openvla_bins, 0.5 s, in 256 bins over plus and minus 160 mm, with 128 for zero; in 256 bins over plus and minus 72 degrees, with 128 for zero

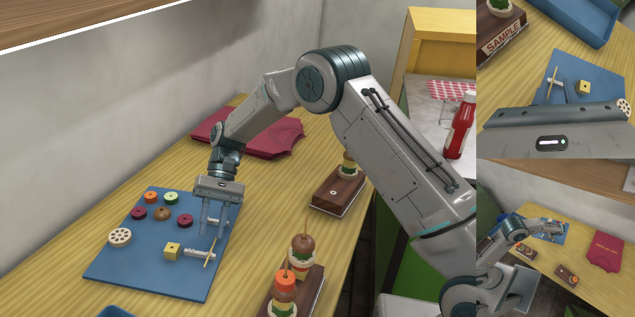R -61 165 848, -17 96 -22, -94 -22 -25, 30. Base. Camera 657, 0 -85 -53

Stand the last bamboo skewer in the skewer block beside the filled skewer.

128 128 128 145 27 152 69 128 128 128
